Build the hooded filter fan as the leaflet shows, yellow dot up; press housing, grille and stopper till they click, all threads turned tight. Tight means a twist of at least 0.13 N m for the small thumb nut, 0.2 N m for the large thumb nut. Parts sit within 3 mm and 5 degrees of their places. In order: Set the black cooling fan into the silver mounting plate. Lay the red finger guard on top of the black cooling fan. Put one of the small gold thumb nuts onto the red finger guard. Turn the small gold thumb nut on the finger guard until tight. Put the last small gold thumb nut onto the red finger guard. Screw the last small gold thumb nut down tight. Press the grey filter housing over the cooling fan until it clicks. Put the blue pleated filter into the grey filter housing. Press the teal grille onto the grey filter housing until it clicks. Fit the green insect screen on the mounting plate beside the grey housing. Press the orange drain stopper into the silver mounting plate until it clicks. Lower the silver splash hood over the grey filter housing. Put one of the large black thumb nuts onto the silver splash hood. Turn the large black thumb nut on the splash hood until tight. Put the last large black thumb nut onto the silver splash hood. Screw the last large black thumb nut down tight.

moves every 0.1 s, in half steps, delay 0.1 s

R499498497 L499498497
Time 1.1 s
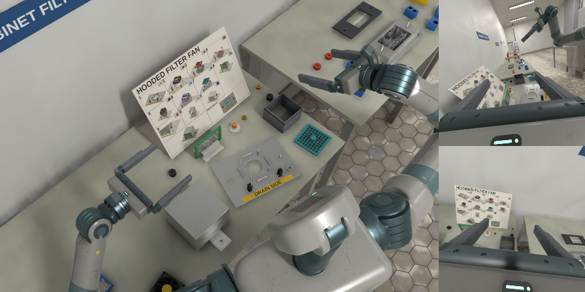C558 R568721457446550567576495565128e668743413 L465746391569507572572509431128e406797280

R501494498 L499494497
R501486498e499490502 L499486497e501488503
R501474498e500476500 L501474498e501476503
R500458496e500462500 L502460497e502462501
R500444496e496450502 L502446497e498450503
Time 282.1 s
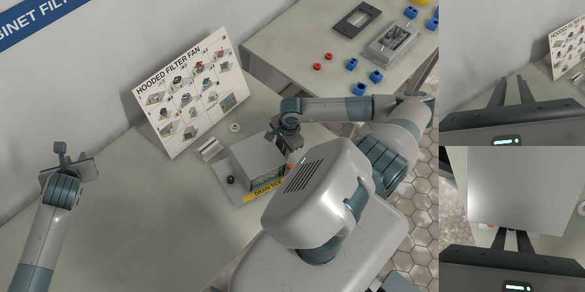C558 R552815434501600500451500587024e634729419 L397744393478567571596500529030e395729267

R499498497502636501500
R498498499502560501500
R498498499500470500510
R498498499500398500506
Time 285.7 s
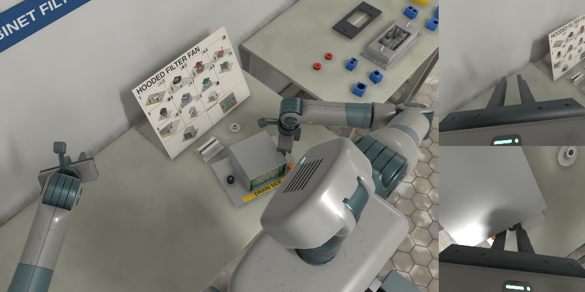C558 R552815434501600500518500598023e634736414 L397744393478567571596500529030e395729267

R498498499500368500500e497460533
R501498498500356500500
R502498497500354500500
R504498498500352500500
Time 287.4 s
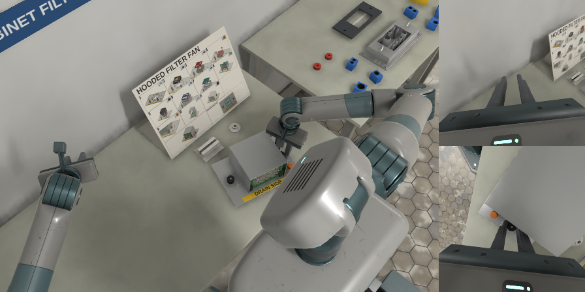C558 R552815434500600500421500561024e633726422 L397744393478567571596500529030e395729267

R499498497500650500500e498552464
R499498497502650501500
R499498497502636501500
R498498499500560500500
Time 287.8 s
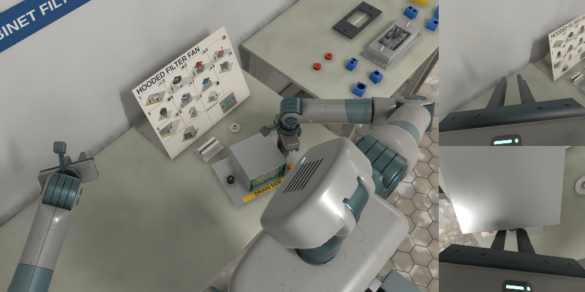C558 R552815434501600500488500599024e634732417 L397744393478567571596500529030e395729267

R498498499500472500510
R498498499500398500506
R498498499500362500500
R501498498500350500500
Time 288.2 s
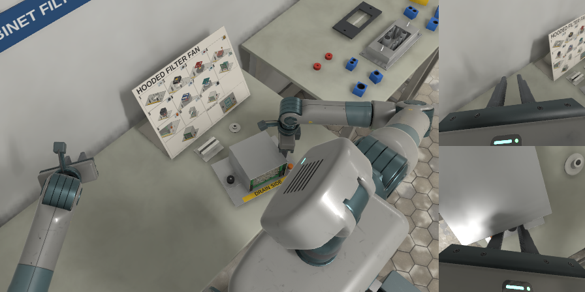C558 R552815434500600500497500600030e633733416 L397743393478567571596500529030e395729267

R501498498500346500500
R502498497500346500500e496466526
R502496497500360500500
R502498497500438500500
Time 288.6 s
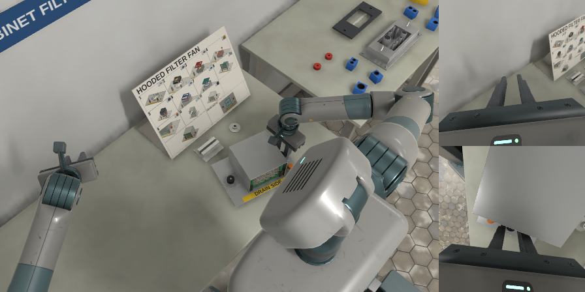C558 R552815434501600500425500566030e633726422 L397744393478567571596500529030e395729267

R501498498500528500489
R499498497499602502500
R499498497500638500500
R499498497500652500500e500546468
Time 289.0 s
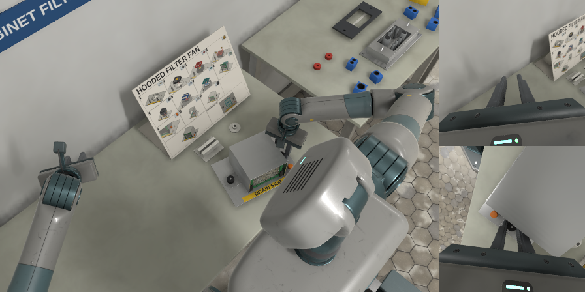C558 R552815434501600500419500558025e633725422 L397744393478567571596500529030e395729267

R499498497500654500494
R499498497502656501500
R501498498502640501500
R501498498500564500500
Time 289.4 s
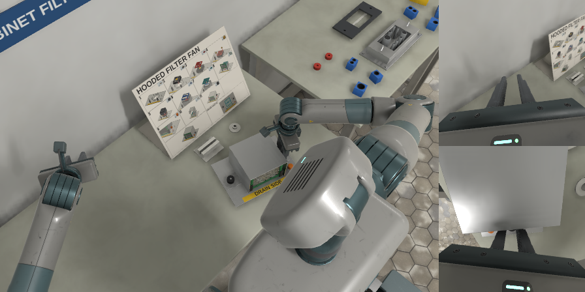C558 R552815434501600500487500599025e634732417 L397744393478567571596500529030e395729267

R498498499500472500510
R498498499500398500505e496472526
R499498497500362500500
R501498498500350500500
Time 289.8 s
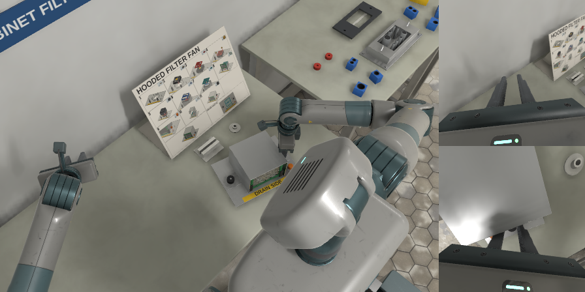C558 R552815434501600500497500600030e633733417 L397744393478567571596500529030e395728267

R502498497500346500500
R501498498500346500500
R501496498500360500500
R501498498500438500500
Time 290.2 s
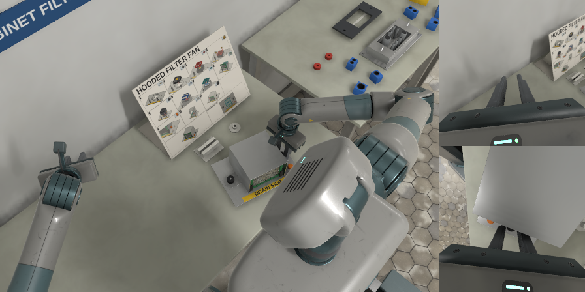C558 R552815434501600500425500566030e633726422 L397744393478567571596500529030e395729267

R502498497499528502490
R500498496499602502500e502530480
R499498497500638500500
R499498497500650500500
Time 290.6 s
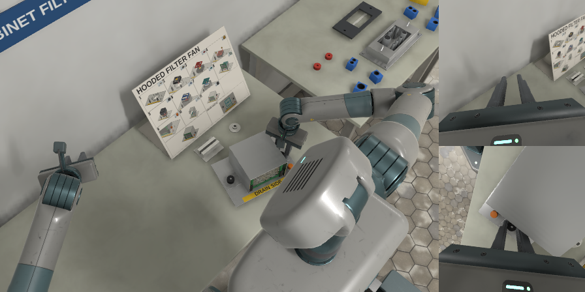C558 R552815434501600500419500558023e633725422 L397744393478567571596500529030e395729267

R499498497500654500495
R499498497502656501500
R499498497502642501500e495554460
R498498499502566501500
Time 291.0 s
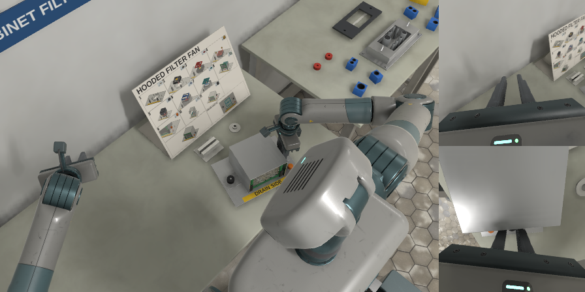C558 R552815434501600500486500599023e634732418 L397744393478567571596500529030e395729267

R498498499500478500510
R498498499500404500507
R500498500500370500500
R501498498500356500500
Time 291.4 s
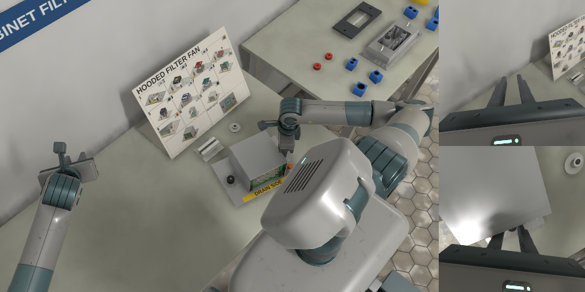C558 R552815434501600500499500600033e633733417 L397743393478567571596500529030e395729267

R502498497500354500500
R502498497500352500500
R501496498500358500500
R501496498500396500500
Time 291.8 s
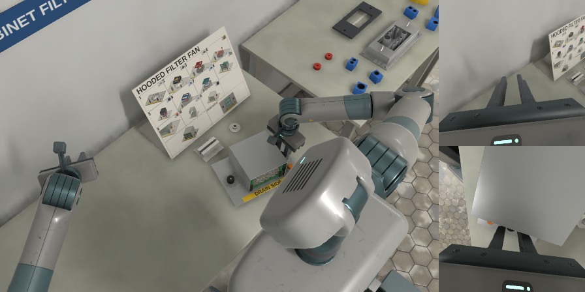C558 R552815434501600500429500570030e633726422 L397744393478567571596500529030e395729267

R499498497499440502500
hold
R500498496500492500500
hold
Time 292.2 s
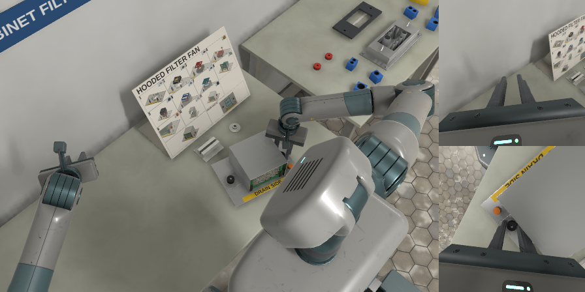C558 R552815435500600500405500532030e633723424 L397744393478567571596500529030e395729267

hold
R499498497500544500489e497520489
R499498497500590500500
R499498497500628500500
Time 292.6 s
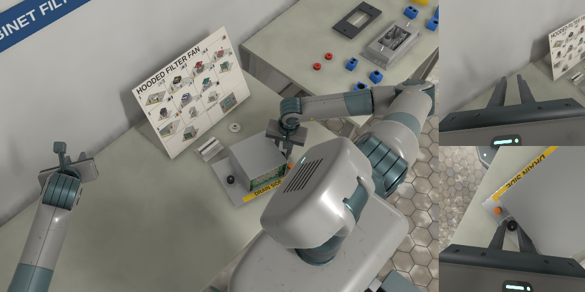C558 R552815434500600500406500534025e633723424 L397744393478567571596500529030e395729267

R499498497500642500500
R499498497500648500494
R499498497500650500500
R499498497500650500500e497556461
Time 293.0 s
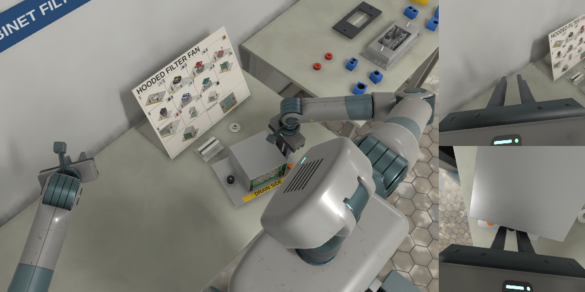C558 R552815434500600500442500582024e634728420 L397744393478567571596500529030e395729267

R499498497500634500500
R498498499500558500500
R498498499500470500510
R498498499500398500506
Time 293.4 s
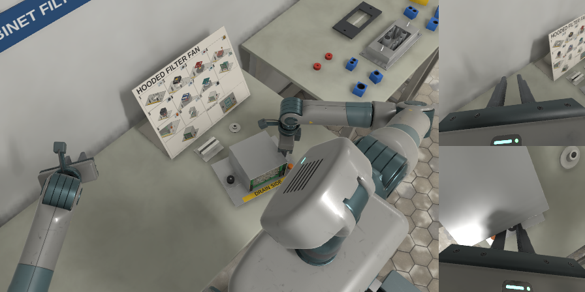C558 R552815434500600500514500599024e634735415 L397744393478567571596500529030e395729267

R501498498500364500500
R501498498500350500500
R502498497500348500500
R502498497500346500500
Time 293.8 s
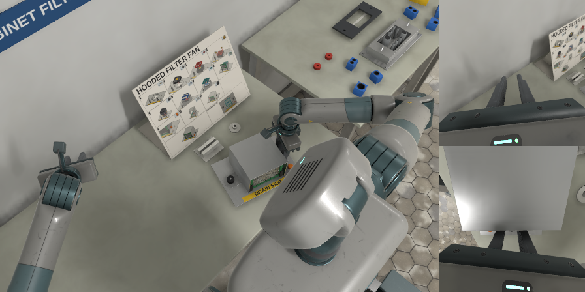C558 R552816434500600500458500591030e633729420 L397744393478567571596500529030e395729267

R499498497500360500500
R501496498500438500500
R499498497500528500489e498514492
R500498496500602500500
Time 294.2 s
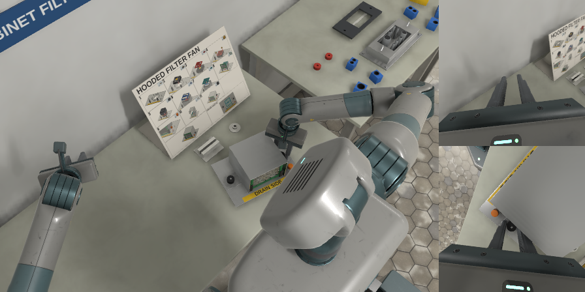C558 R552816434500600501408500540030e633723424 L397744393478567571596500529030e395729267

R499498497500638500500
R499498497500652500500
R501498498500652500494
R501498498502626501500
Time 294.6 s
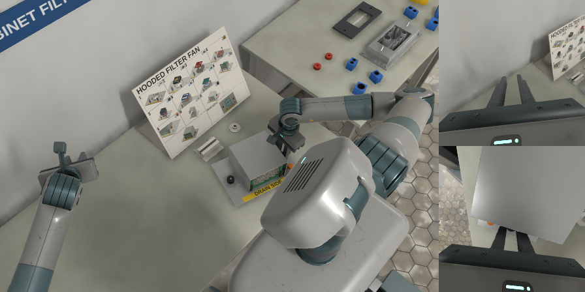C558 R552815434501600500447500585024e633728420 L397744393478567571596500529030e395729267

R501498498500468500500
hold
R501498498
hold
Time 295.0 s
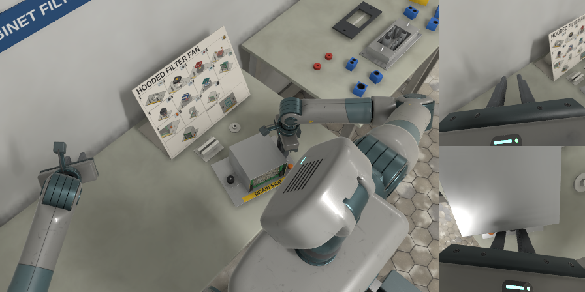C558 R552815434501600500474500597025e633730419 L397744393478567571596500529030e395728267

hold
R501498498500506500490
R501498498500520500500
R501498498500532500500
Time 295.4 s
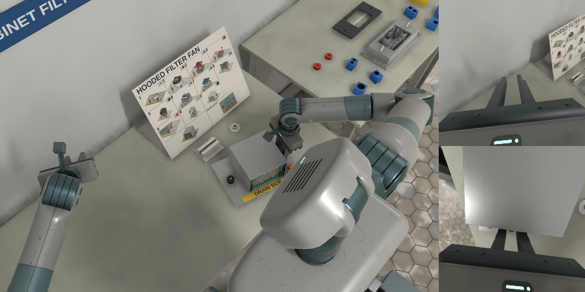C558 R552815434501600500454501589023e633728420 L397744393478567571596500529030e395729267

R501498498500536500500
R501498498500492500500
hold
hold
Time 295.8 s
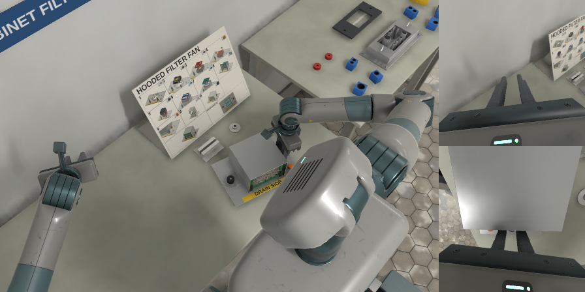C558 R552815434501600500465501594023e633729420 L397744393478567571596500529030e395729267

R501498498500488500500
hold
R501498498500496500510
R501498498500496500507
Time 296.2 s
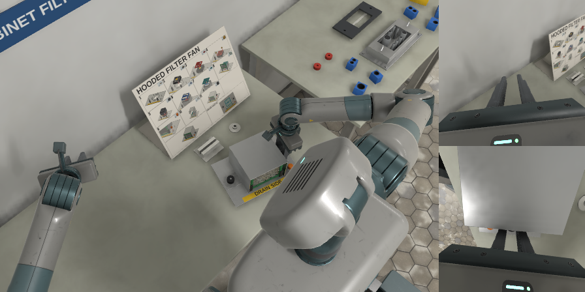C558 R552815434501600500458501591023e633728420 L397744393478567571596500529030e395729267

hold
hold
R499480497
R500450496
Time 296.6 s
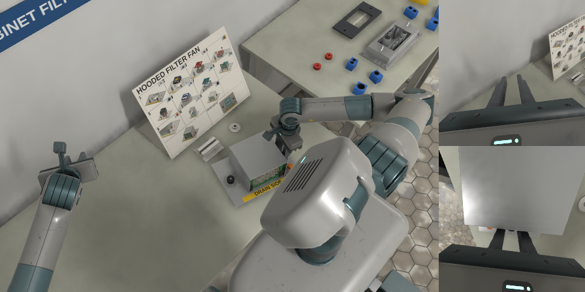C558 R552815434501600500456501590030e633728420 L397744393478567571596500529030e395729267

R499414497
R500384496
R501368498
R502362497
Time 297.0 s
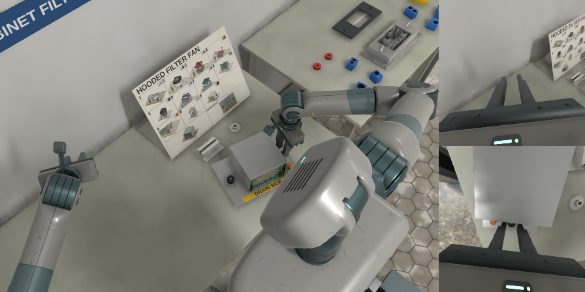C558 R552805434500600500456500590030e634722423 L397744393478567571596500529030e395728267

R502370497
R500390496
R500420496
hold
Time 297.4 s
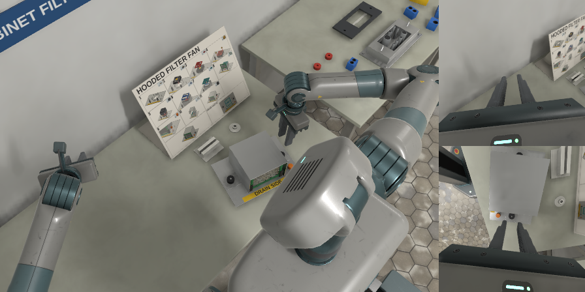C558 R552785434500600500456500590030e636711427 L397744393478567571596500529030e395729267

R502478497
hold
hold
hold
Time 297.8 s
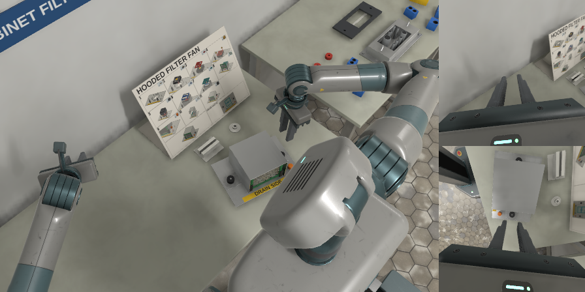C558 R552780434501600500456501590030e636708428 L397744393478567571596500529030e395729267

hold
hold
hold
R499500497
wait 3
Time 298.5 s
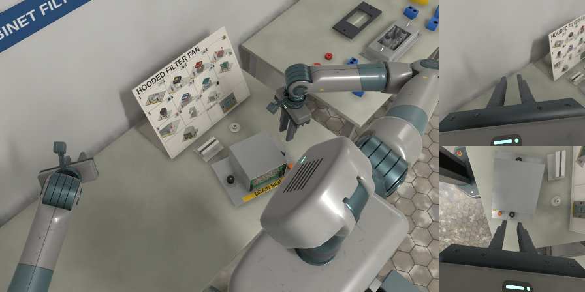C558 R552780434501600500456501590030e636708428 L397744393478567571596500529030e395728267

R501498498
hold
hold
hold
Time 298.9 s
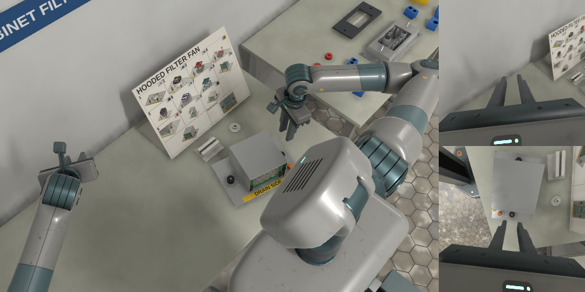C558 R552780434501600500456501590030e636708428 L397744393478567571596500529030e395728267

hold
hold
hold
hold
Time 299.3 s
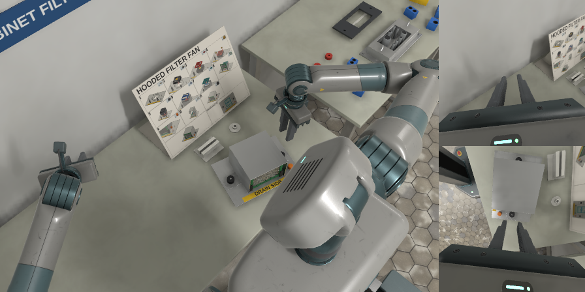C558 R552780434501600500456501590030e636708428 L397744393478567571596500529030e395728267

done
